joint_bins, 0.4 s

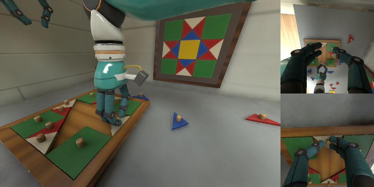R joints 110 5 -81 81 86 -83 -82, 346 188 45, 0 0 -100, -100 -4 0, 13, tips 0 -16 146, 12 14 147, -12 14 147. L joints 102 116 -65 96 -71 105 9, 375 529 303, 0 1 -100, 100 2 0, 29, tips 0 24 146, 12 -22 147, -12 -22 147. Torso joints 422. Base. Camera 184 41 208, 82 40 -41, 44 -90 0

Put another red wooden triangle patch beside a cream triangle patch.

129 159 133 157 135 123 161 59 128 126 128 128 131 127 128 131 127 128 128 127 128 128 127 128 59 128 128 128 128 128 128 128 128 128 129 128 128 128
